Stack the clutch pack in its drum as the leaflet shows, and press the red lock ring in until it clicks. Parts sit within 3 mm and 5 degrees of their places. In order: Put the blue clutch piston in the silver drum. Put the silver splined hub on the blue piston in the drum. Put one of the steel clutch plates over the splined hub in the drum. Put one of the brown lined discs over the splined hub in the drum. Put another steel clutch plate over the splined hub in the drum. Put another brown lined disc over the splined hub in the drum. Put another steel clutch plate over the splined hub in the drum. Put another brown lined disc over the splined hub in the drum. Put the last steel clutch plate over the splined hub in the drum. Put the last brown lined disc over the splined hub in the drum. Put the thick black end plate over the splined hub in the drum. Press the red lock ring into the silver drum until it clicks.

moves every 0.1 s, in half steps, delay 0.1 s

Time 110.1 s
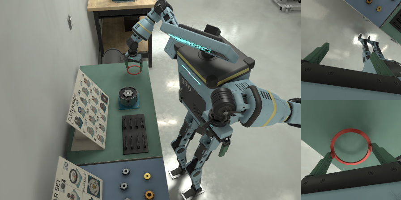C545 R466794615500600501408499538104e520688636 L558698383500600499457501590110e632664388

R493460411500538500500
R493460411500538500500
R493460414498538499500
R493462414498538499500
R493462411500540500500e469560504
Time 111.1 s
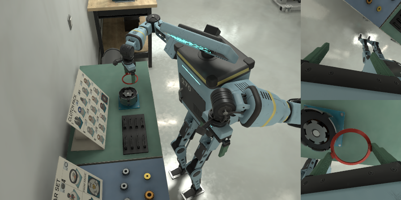C545 R463776567500600501456499590104e504712633 L558698383500600499457501590110e632664388

R491514407500538500500
R490518409500538500500
R492518425500532500500e458562434
R496512446499522502500e472528455
R498506473e486508479
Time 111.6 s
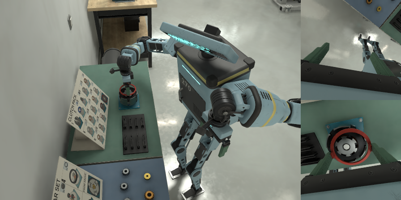C545 R461780545501600501487499599104e489741615 L558698383500600499457501590110e632664388

R501504493500502500500
R500500500
hold
hold
R501506498
R503514500498498499500
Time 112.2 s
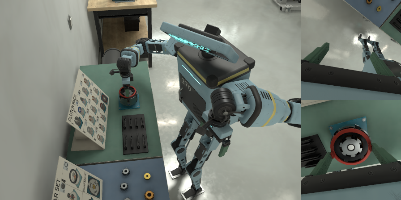C545 R461781542500600501490499599104e487742612 L558698383500600499457501590110e632664388

R502518501
R502518501
R502516501
R500514500499500502500
R500512500
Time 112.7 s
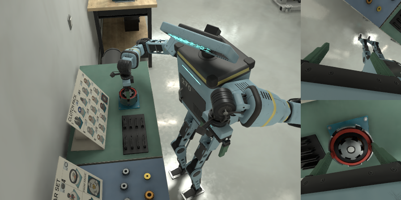C545 R461785542501600500489500599104e488744613 L558698383500600499457500590110e632664388

R500512500
hold
R500514500
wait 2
R500510500
R500506500
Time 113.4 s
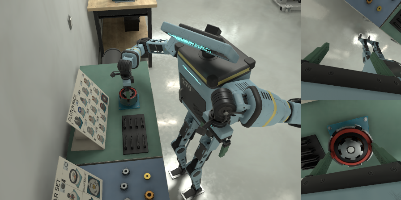C545 R461785543500600500489500599104e488743613 L558698383500600500457500590110e632664388

R500500500
R498498499
R498496499
hold
hold
R500498500500500500514
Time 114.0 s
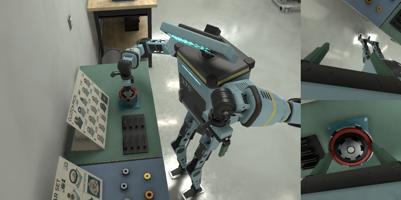C545 R461785543500600500489500599104e488743613 L558698384500600499457501590110e632664388

R500500500
R500502500501500498500
hold
hold
hold
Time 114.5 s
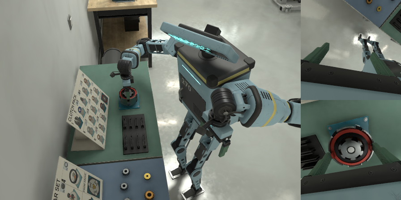C545 R461785542500600500489500599110e488743613 L558698383500600499457500590110e632664388

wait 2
R500488500
R500472500
R500450500e488478499
R500432500e483460499
R500416500e479442501
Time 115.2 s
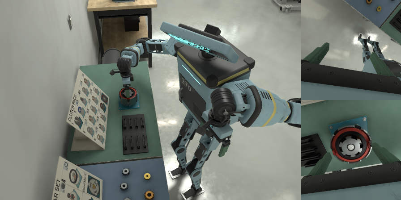C545 R461779542500600500489500599110e487741613 L558698383500600499457501590110e632664388

R500410500e477436500
R499424502e481446498
R500446500e488462499
R500470500
hold
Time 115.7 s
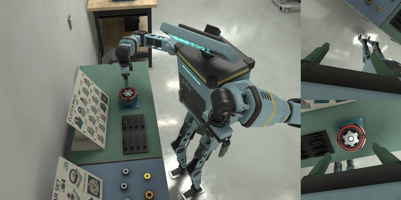C545 R461759542500600499489501599110e482727613 L558698383500600499457501590110e632664388

hold
hold
hold
hold
hold
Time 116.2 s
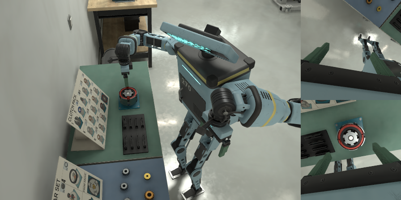C545 R461758542501600499489501599110e482727613 L558698383500600499457501590110e632664388

hold
hold
hold
hold
hold
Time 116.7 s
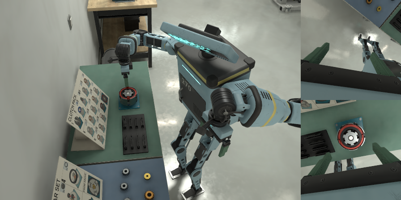C545 R461758542501600499489501599110e482727613 L558698383500600499457500590110e632664388

done
